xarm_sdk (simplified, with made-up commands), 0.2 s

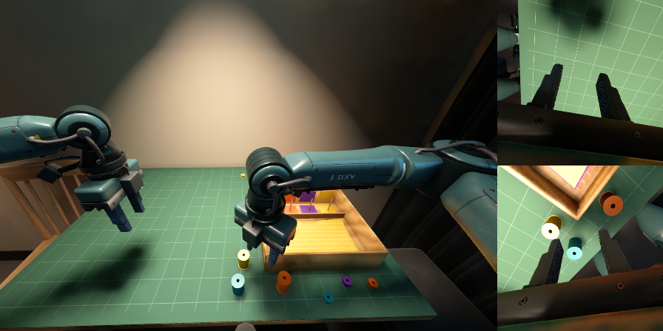R 332 -33 912, 0 0 -100, -64 -77 0, 47. L 387 260 966, -1 0 -100, 100 1 -1, 44. Base. Head -1 31. Camera 119 -1 1260, 86 -1 -52, -2 -100 0
right.set_servo_cartesian([332.3, -33.1, 912.3, -179.9, -0.1, -40.0])
right.set_gripper_position(361)
left.set_servo_cartesian([386.5, 259.8, 965.9, -179.6, 0.1, 90.6])
left.set_gripper_position(342)
base.move(0.0, 0.0, 0.0)
head.move(-0.9, 31.0)

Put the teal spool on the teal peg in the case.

right.set_servo_cartesian([321.2, -10.3, 898.3, -179.7, 0.1, -35.9])
left.set_servo_cartesian([381.2, 292.0, 966.0, -179.5, -0.2, 90.6])
base.move(0.1, 0.2, 0.0)
